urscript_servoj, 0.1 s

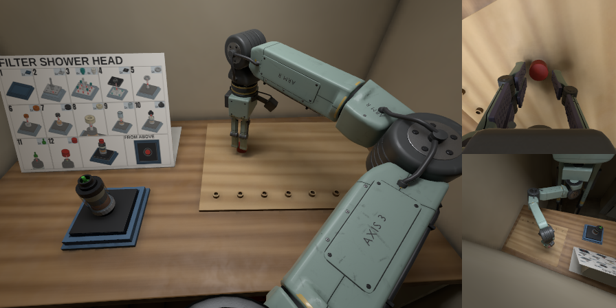R joints 56 105 -82 95 -74 97 155, 738 -62 55, 0 -1 -100, 91 -41 0, 40. Torso joints 591. Base. Head -3 43. Camera 238 -4 465, 72 -4 -69, -5 -100 0
servoj([0.9853, 1.8406, -1.4258, 1.6634, -1.2914, 1.6878, 2.7100])
rq_move(170)
set_torso([0.591])
set_base([0.000, 0.000, 0.0000])
set_head([-0.0498, 0.7588])

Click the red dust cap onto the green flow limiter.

servoj([0.9888, 1.8227, -1.4466, 1.6809, -1.3097, 1.6653, 2.7158])
rq_move(162)
